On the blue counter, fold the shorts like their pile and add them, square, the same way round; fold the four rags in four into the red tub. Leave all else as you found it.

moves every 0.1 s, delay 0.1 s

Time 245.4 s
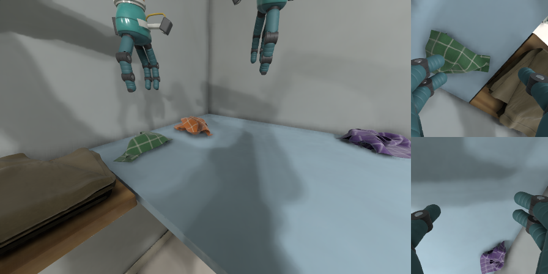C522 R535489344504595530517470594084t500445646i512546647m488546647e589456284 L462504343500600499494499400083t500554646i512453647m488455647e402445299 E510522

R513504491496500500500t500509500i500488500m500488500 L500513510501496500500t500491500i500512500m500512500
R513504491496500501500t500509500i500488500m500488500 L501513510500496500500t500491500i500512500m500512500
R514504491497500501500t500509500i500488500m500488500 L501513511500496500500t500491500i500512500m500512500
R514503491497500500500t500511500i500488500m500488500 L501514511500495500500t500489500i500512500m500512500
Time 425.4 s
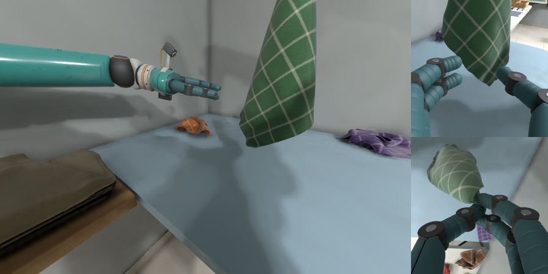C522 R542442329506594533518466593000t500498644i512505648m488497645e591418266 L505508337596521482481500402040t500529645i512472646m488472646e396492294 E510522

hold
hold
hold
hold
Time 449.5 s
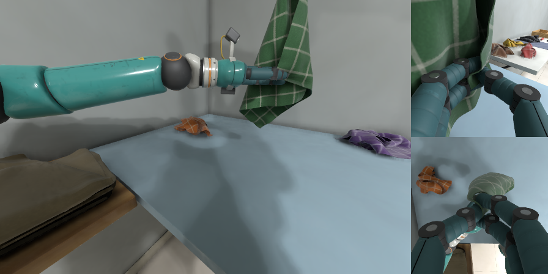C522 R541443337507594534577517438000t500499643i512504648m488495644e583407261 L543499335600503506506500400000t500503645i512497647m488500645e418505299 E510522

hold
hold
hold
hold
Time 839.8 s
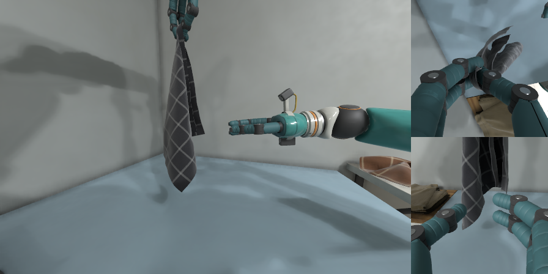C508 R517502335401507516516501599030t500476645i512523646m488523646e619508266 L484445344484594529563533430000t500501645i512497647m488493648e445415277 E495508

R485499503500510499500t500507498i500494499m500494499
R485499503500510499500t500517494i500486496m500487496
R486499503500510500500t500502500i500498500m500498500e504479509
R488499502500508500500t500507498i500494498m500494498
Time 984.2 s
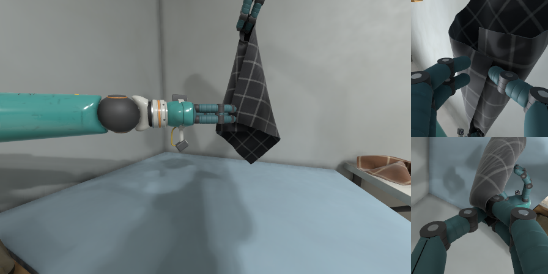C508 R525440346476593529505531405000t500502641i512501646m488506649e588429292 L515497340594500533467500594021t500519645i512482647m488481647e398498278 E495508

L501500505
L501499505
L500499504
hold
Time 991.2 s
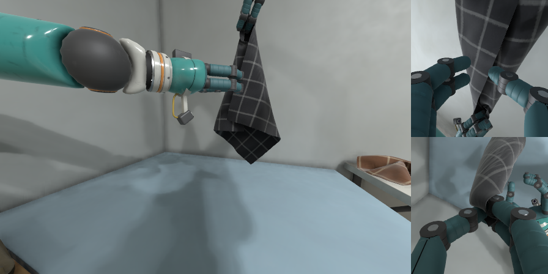C508 R525440346476593529505531405000t500502641i512501646m488506649e588429292 L515482333583500556444500583021t500519645i512482647m488481647e395473282 E495508

hold
hold
hold
hold
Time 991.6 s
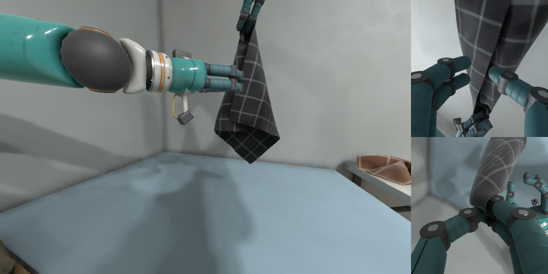C508 R525440346476593529505531405000t500502641i512501646m488506649e588429292 L515482333583500556444500583021t500519645i512482647m488481647e395473282 E495508

hold
hold
hold
hold
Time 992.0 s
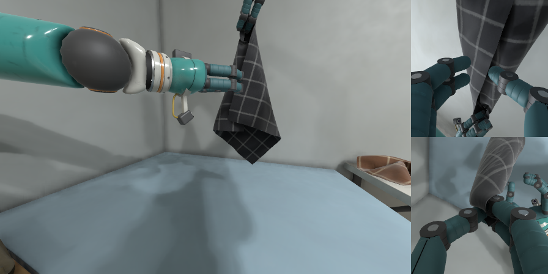C508 R525440346476593529505531405000t500502641i512501646m488506649e588429292 L515482333583500556444500583021t500519645i512482647m488481647e395473282 E495508

hold
hold
hold
hold
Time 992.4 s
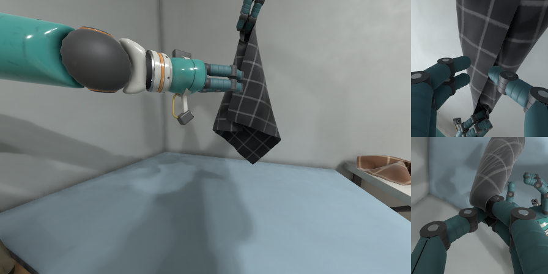C508 R525440346476593529505531405000t500502641i512501646m488506649e588429292 L515482333583500556444500583021t500519645i512482647m488481647e395473282 E495508

hold
hold
hold
hold
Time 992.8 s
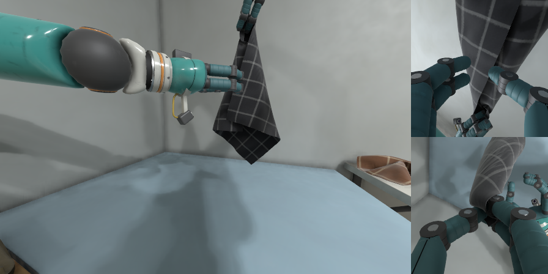C508 R525440346476593529505531405000t500502641i512501646m488506649e588429292 L515482333583500556444500583021t500519645i512482647m488481647e395473282 E495508

hold
hold
hold
hold
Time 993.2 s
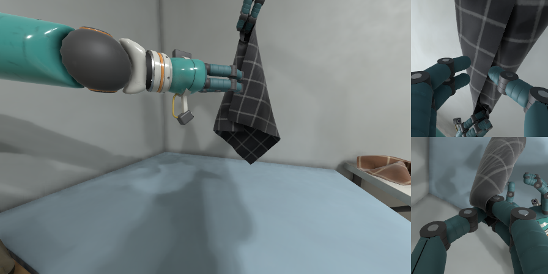C508 R525440346476593529505531405000t500502641i512501646m488506649e588429292 L515482333583500556444500583021t500519645i512482647m488481647e395473282 E495508

hold
hold
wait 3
L501499501
L502498503
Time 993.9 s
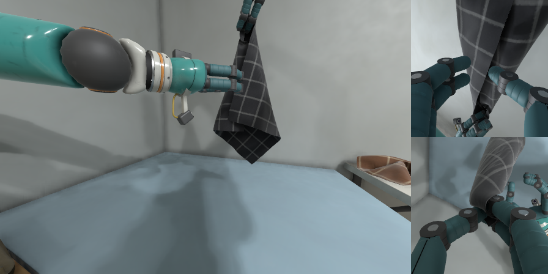C508 R525440346476593529505531405000t500502641i512501646m488506649e588429292 L515482333583500556444500583021t500519645i512482647m488481647e395473282 E495508

L502496504
L502494505500499500500
L503494506
L503495506
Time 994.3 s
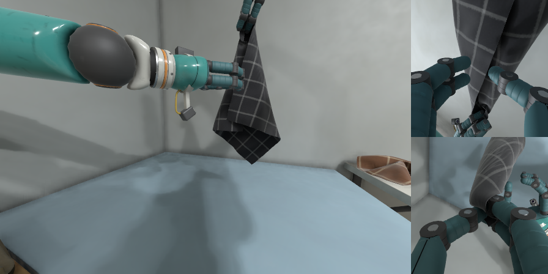C508 R525440346476593529505531405000t500502641i512501646m488506649e588429292 L516480335582500557443500582021t500519645i512482647m488481647e396472282 E495508

L503494505
L503494506
L503495506
L503496505
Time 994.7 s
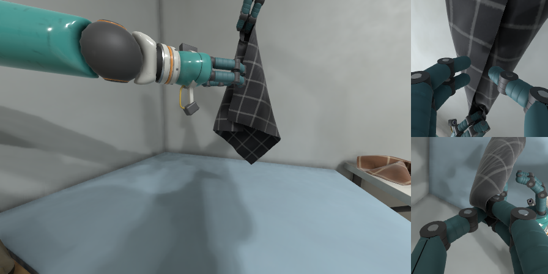C508 R525440346476593529505531405000t500502641i512501646m488506649e588429292 L518477338582500557443500582021t500519645i512482647m488481647e398470284 E495508

L503499506
L503503507
L502505506
L502506506
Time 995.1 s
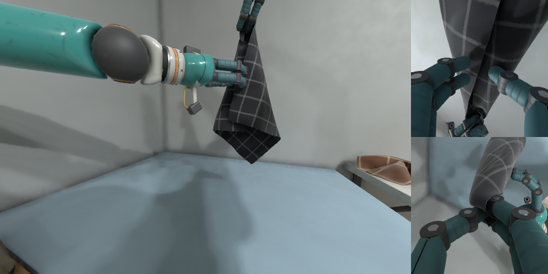C508 R525440346476593529505531405000t500502641i512501646m488506649e588429292 L519478340582500557443500582021t500519645i512482647m488481647e400470285 E495508

L503507504
L503507503e503505502
L503507503500501500500e503506502
L503508502e503508501
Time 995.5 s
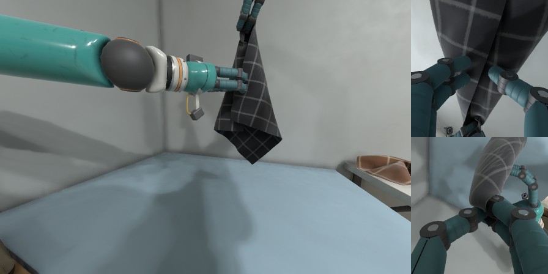C508 R525440346476593529505531405000t500502641i512501646m488506649e588429292 L520480342582500557443500582021t500519645i512482647m488481647e401472286 E495508

L503508502500501500500e503509501
L503507502501502500500e502508501
L503510501500502500500
L502508501500502500500
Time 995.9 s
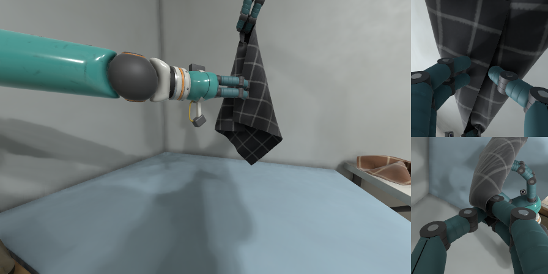C508 R525441346476593529505531405000t500502641i512501646m488506649e588429292 L522484343584500555445499584021t500519645i512482647m488481647e403476286 E495508

L502507501500503500500
L503508501500503500500
L503509501500503500500
L503508501500503500500
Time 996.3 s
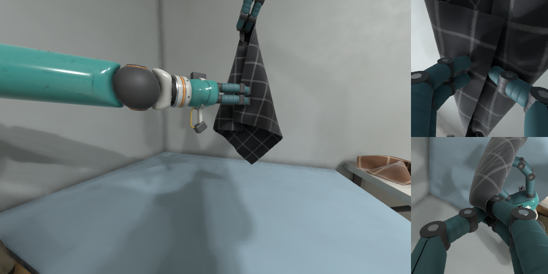C508 R525440346476593529505531405000t500502641i512501646m488506649e588429292 L523488343586500551449500586021t500519645i512482647m488481647e403480286 E495508

L502506501
L501504501500501500500
L501502500
L501501500500501500500
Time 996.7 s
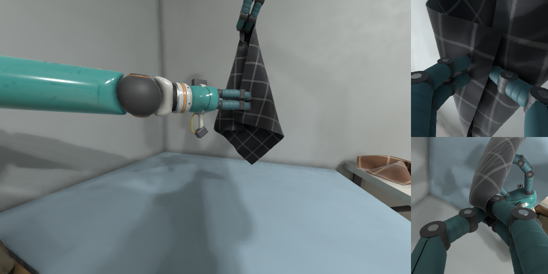C508 R525440346476593529505531405000t500502641i512501646m488506649e588429292 L524490344587500549451500587021t500519645i512482647m488481647e404484286 E495508

L500500500
hold
hold
hold
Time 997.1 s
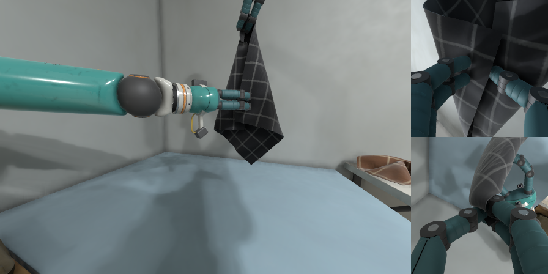C508 R525440346476593529505531405000t500502641i512501646m488506649e588429292 L524490344588500548452500588021t500519645i512482647m488481647e404485286 E495508

hold
hold
hold
L500501500500502500500
L501502501500504500500
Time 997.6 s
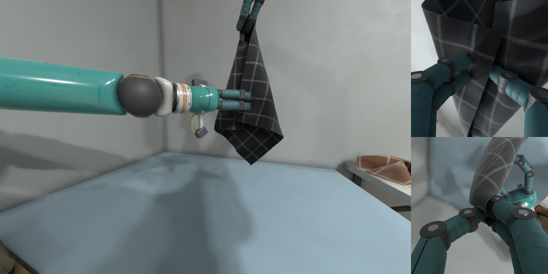C508 R525440346476593529505531405000t500502641i512501646m488506649e588429292 L524490344588500548452500588021t500519645i512482647m488481647e404484286 E495508

L502503502500506499500
L501504502500508499500
L501504502500509500500
L501504502500509500500
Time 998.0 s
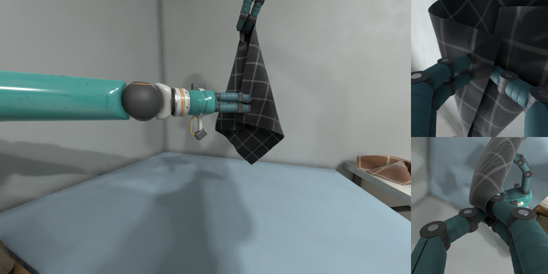C508 R525440346476593529505531405000t500502641i512501646m488506649e588429292 L525492344592500538462500592021t500519645i512482647m488481647e405490286 E495508

L501505502500508500500
L502504501500508500500
L503504500500508500500
L503504498500507500500
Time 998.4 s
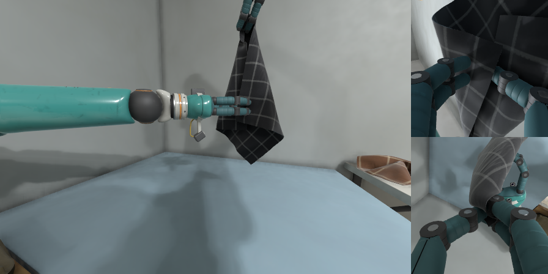C508 R525440346476593529505531405000t500502641i512501646m488506649e588429292 L525493344597500526474500597021t500519645i512482647m488481647e408495285 E495508

L503505497500506500500
L504504498500506500500
L504504498500506500500
L504504498500506500500
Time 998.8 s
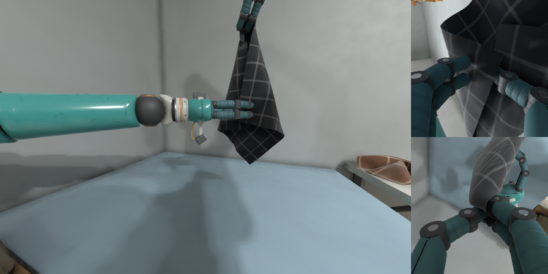C508 R525440346476593529505531405000t500502641i512501646m488506649e588429292 L527495343599500516484500599021t500519645i512482647m488481647e411498286 E495508

L503504498500504500500
L502502499500503500500
hold
L501500500
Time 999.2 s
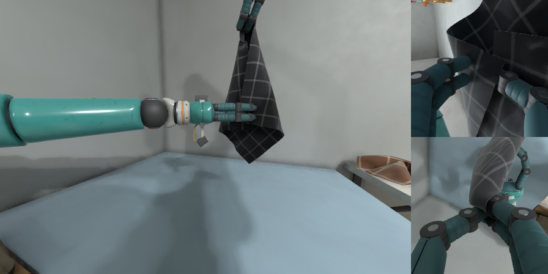C508 R525440346476593529505531405000t500502641i512501646m488506649e588429292 L528497342599500510490500599021t500519645i512482647m488481647e414499287 E495508

hold
hold
hold
hold
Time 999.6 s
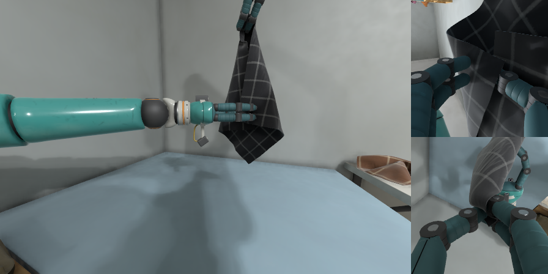C508 R525440346476593529505531405000t500502641i512501646m488506649e588429292 L528497342599500510490500599021t500519645i512482647m488481647e414499287 E495508

hold
L498502501500503500500
L497503502500505500500
L498504502500506500500
L498503501500506500500
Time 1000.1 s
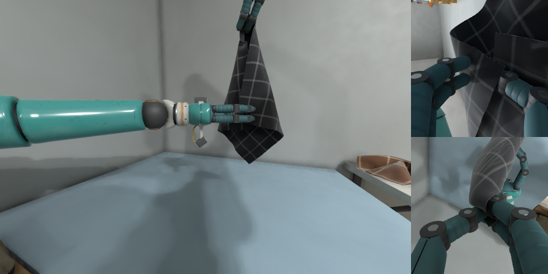C508 R525440346476593529505531405000t500502641i512501646m488506649e588429292 L528498343600500505495500600021t500519645i512482647m488481647e415500287 E495508

L498503501500506500500
L497503502500506500500
L497504502500505500500
L498503501500505500500
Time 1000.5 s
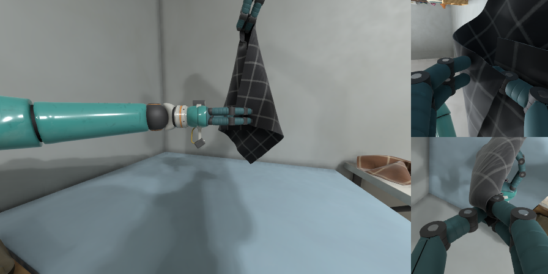C508 R525440346476593529505531405000t500502641i512501646m488506649e588429292 L526499343600500496504500600021t500519645i512482647m488481647e419500288 E495508

hold
L500500500500501500500
hold
hold
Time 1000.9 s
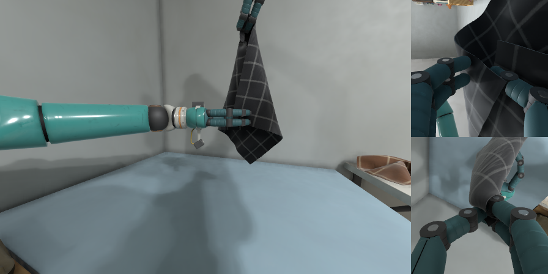C508 R525440346476593529505531405000t500502641i512501646m488506649e588429292 L526500343600500492508500600021t500519645i512482647m488481647e421500289 E495508

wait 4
Lt500499500i500502500m500502500
Lt500495500i500506500m500506500
hold
Lt500495500i500506499m500506499
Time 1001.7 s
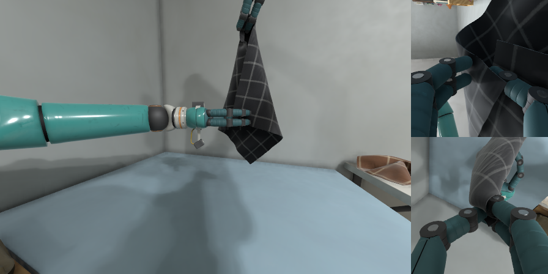C508 R525440346476593529505531405000t500502641i512501646m488506649e588429292 L526500343600500492508500600015t500517645i512485647m488484647e421500289 E495508

Lt500495500i500506499m500506499
Lt500495500i500506500m500506500
Lt500495500m500505500
Lt500495500i500505500m500505500
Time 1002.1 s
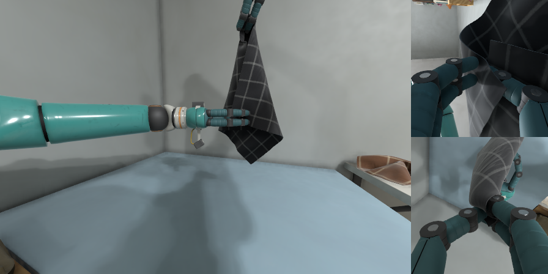C508 R525440346476593529505531405000t500502641i512501646m488506649e588429292 L526500343600500492508500600003t500511645i512491647m488491647e421500289 E495508

Lt500495500i500506500m500506500
Lt500495500m500505500
Lt500494500i500506500m500506500
Lt500497499i500504499m500503499
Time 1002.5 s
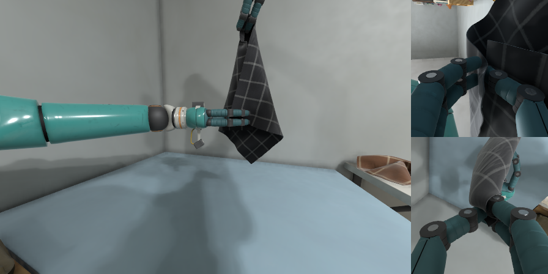C508 R525440346476593529505531405000t500502641i512501646m488506649e588429292 L526500343600500492508500600000t500508647i512494648m488495648e421500289 E495508

Lt500484492i500514494m500513494
Lt500473484i500522488m500522488
Lt500468479i500527484m500526485
hold
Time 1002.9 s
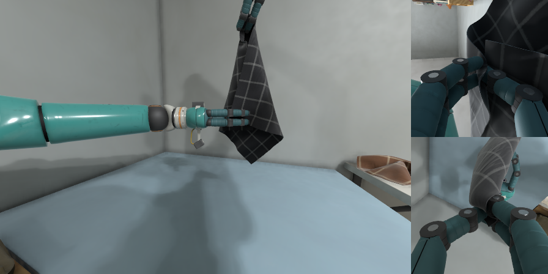C508 R525440346476593529505531405000t500502641i512501646m488506649e588429292 L526500343600500492508500600000t500506646i512497648m488496647e421500289 E495508

hold
Lt500471481i500524486
hold
hold
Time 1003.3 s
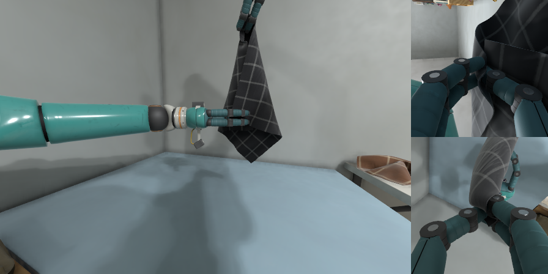C508 R525440346476593529505531405000t500502641i512501646m488506649e588429292 L526500343600500492508500600000t500505646i512498647m488496647e421500289 E495508

hold
hold
hold
hold
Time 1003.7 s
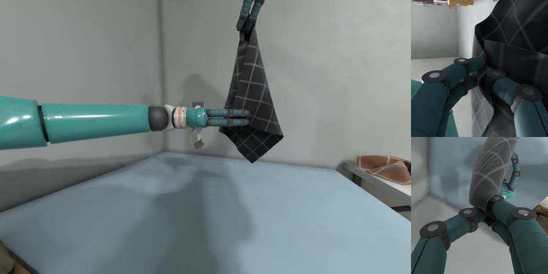C508 R525440346476593529505531405000t500502641i512501646m488506649e588429292 L526500343600500492508500600000t500505646i512498647m488496647e421500289 E495508

hold
hold
hold
hold
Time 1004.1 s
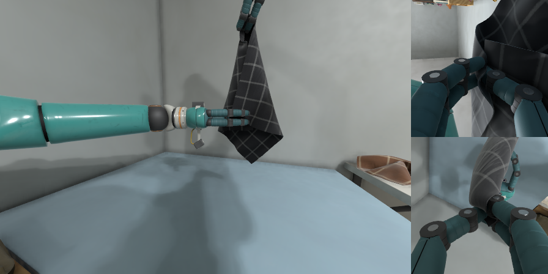C508 R525440346476593529505531405000t500502641i512501646m488506649e588429292 L526500343600500492508500600000t500505646i512498647m488496647e421500289 E495508

hold
hold
hold
hold
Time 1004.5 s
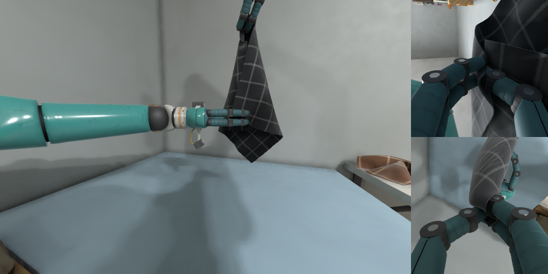C508 R525440346476593529505531405000t500502641i512501646m488506649e588429292 L526500343600500492508500600000t500505646i512498647m488496647e421500289 E495508

hold
hold
hold
hold
hold
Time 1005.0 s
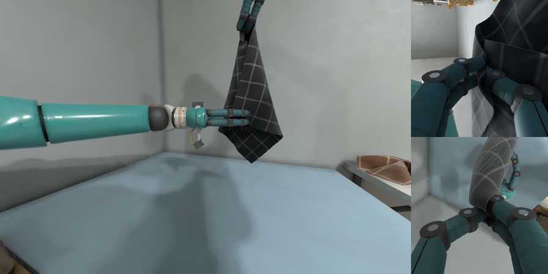C508 R525440346476593529505531405000t500502641i512501646m488506649e588429292 L526500343600500492508500600000t500505646i512498647m488496647e421500289 E495508

hold
Lt500475484i500520488m500521488
L499500500t500489492i500506494m500508494
Lt500505499i500492499m500494499
Lt500510500i500488500m500490500
Lt500512501i500487501m500489500
Lt500508501m500492500
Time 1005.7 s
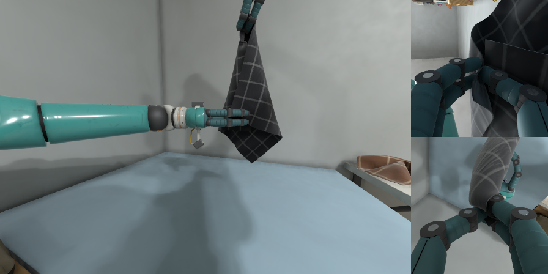C508 R525440346476593529505531405000t500502641i512501646m488506649e588429292 L526500343600500492508500600000t500509645i512492646m488492646e421500289 E495508

Lt500503500i500497500m500497500
Lt500499500
hold
Lt500496499i500504499m500503499
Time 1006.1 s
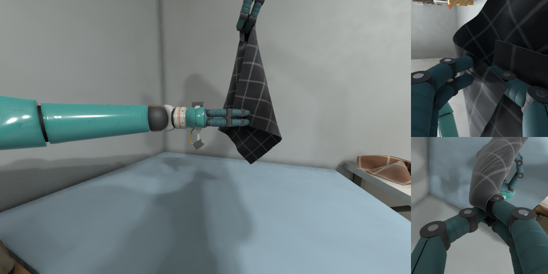C508 R525440346476593529505531405000t500502641i512501646m488506649e588429292 L526500343600500492508500600015t500516645i512485647m488485646e421500289 E495508

L499500500t500493497i500506498m500506498
Lt500493497i500506498
Lt500497499i500503499m500503499
Lt500500501i500500501m500500501
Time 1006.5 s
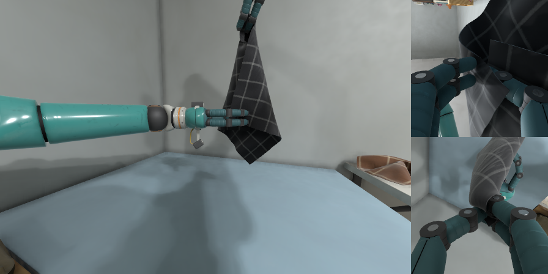C508 R525440346476593529505531405000t500502641i512501646m488506649e588429292 L526500343600500492508500600004t500510643i512489645m488489645e421500289 E495508

Lt500502502m500498501
Lt500502501i500499501
hold
hold
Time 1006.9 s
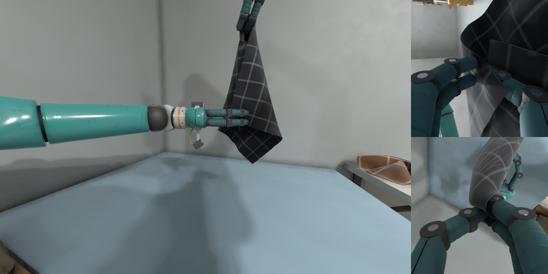C508 R525440346476593529505531405000t500502641i512501646m488506649e588429292 L525500343600500492508500600005t500511644i512489646m488489646e421500289 E495508

hold
Lt500501501
hold
L499500500500501499500
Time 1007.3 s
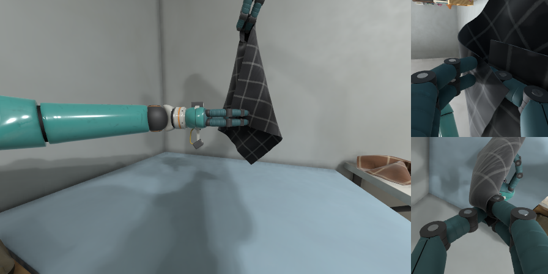C508 R525440346476593529505531405000t500502641i512501646m488506649e588429292 L525500343600500492508500600006t500512644i512489646m488488646e421500289 E495508

L496500500500501498500i500499500
L494500501500502497500
L493499501500502497500m500500501
L494499500500502496500
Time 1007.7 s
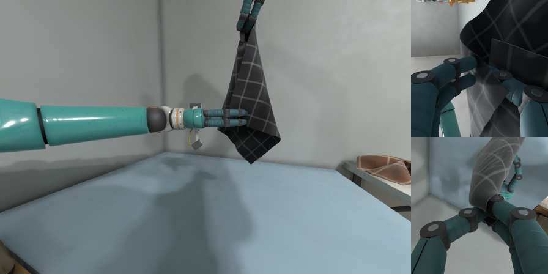C508 R525440346476593529505531405000t500502641i512501646m488506649e588429292 L524500343600497490510500600007t500513645i512489646m488488646e421501289 E495508

L494500501499502496500
L494500501499503497500
L494499500500503497500
L495499500500502497500
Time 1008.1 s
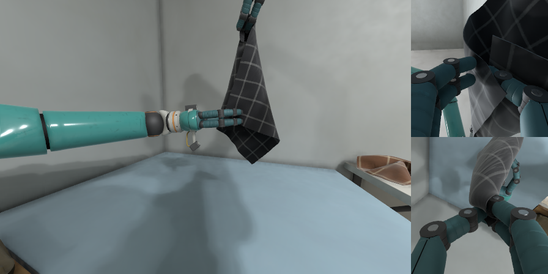C508 R525440346476593529505531405000t500502641i512501646m488506649e588429292 L521499343599492487513500599007t500513645i512488646m488488647e422502289 E495508

hold
hold
hold
hold
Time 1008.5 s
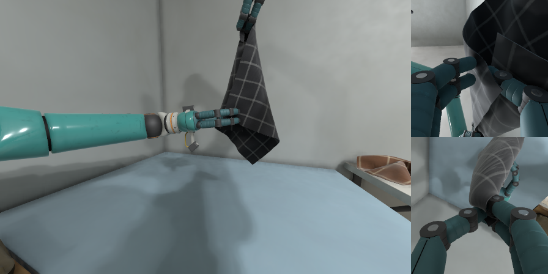C508 R525440346476593529505531405000t500502641i512501646m488506649e588429292 L520499343598489485515500599007t500513645i512488646m488488647e423503288 E495508

hold
hold
hold
hold
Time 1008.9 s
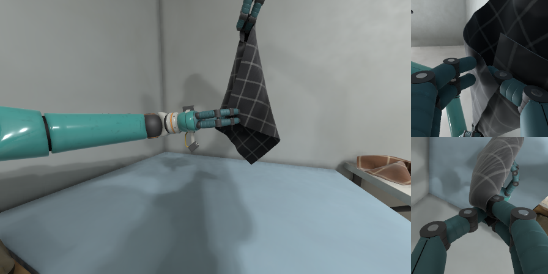C508 R525440346476593529505531405000t500502641i512501646m488506649e588429292 L520499343598489485515500599007t500513645i512488646m488488647e423503288 E495508

hold
hold
hold
hold
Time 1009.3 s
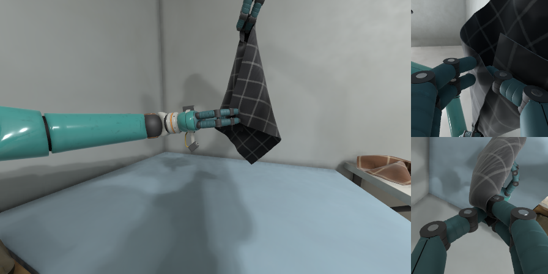C508 R525440346476593529505531405000t500502641i512501646m488506649e588429292 L520499343598489485515500599007t500513645i512488646m488488647e423503289 E495508

hold
hold
hold
hold
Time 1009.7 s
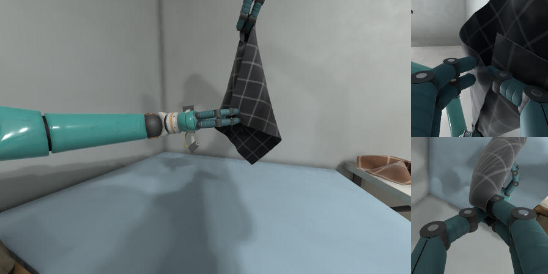C508 R525440346476593529505531405000t500502641i512501646m488506649e588429292 L520499343598489485515500599007t500513645i512488646m488488647e423503288 E495508

L498499501500501501500
L497499501500501502500
L496499501501501502500
L496499501501502502500t500503500i500497501m500497500
L496499502500502503500
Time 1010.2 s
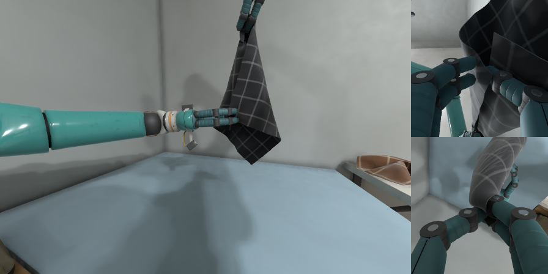C508 R525440346476593529505531405000t500502641i512501646m488506649e588429292 L519499344598492484516500599007t500513645i512488646m488488647e423501289 E495508

L497499501500501503500
Li500499500m500499500
L499500500
hold
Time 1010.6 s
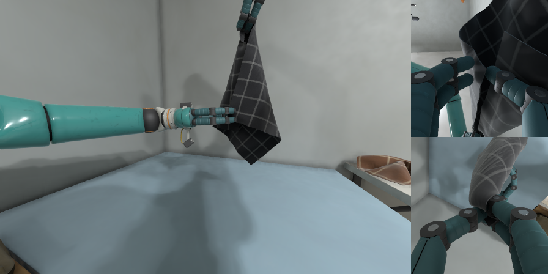C508 R525440346476593529505531405000t500502641i512501646m488506649e588429292 L517498344598495482518500598013t500515645i512486647m488485647e423499290 E495508

hold
hold
Li500501500m500501500
Lt500496500i500505500m500505500
